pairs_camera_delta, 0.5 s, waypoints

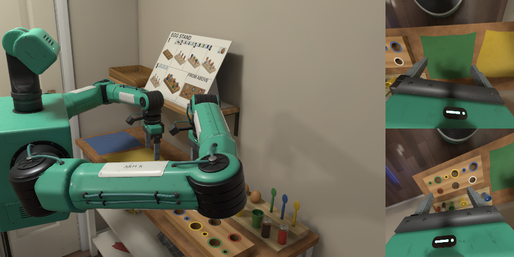R 27 132 1027, -4 94 35, -43 -33 84, 86. L -161 89 1335, -4 93 35, -39 -34 86, 110. Base. Camera 741, 3 -93 -35

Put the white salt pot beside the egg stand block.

R: position x=+46 y=+14 z=+99 rotation rx=+0.4 ry=-4.3 rz=-1.8 grip=-17 | L: position x=+0 y=+0 z=+0 rotation rx=+0.0 ry=+0.0 rz=-0.1 | base forward=+0 left=+0 turn_left=+0.0
